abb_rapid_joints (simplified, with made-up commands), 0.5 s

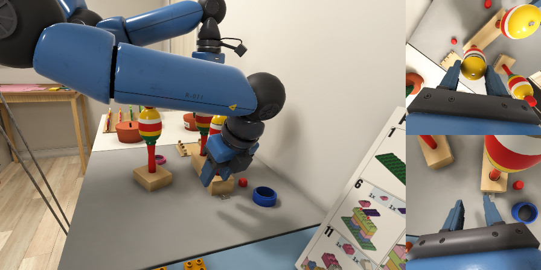R joints 1 20 61 27 -89 72, 521 -126 81, -12 45 -88, 97 24 0, 41. L joints -17 26 82 0 -108 144, 563 66 220, 0 0 -100, -80 -60 0, 51. Torso joints 830. Base. Camera 347 -535 339, 31 89 -34, 95 -31 4
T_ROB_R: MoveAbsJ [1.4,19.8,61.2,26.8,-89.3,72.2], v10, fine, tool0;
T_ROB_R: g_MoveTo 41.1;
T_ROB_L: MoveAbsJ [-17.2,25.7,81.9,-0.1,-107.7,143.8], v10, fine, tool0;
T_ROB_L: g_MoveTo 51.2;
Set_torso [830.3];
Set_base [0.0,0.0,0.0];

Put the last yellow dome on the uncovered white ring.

T_ROB_R: MoveAbsJ [1.4,19.8,61.1,26.8,-89.3,72.3], v10, fine, tool0;
T_ROB_L: MoveAbsJ [-17.1,25.1,81.0,0.0,-106.0,143.8], v20, fine, tool0;
T_ROB_L: g_MoveTo 39.1;
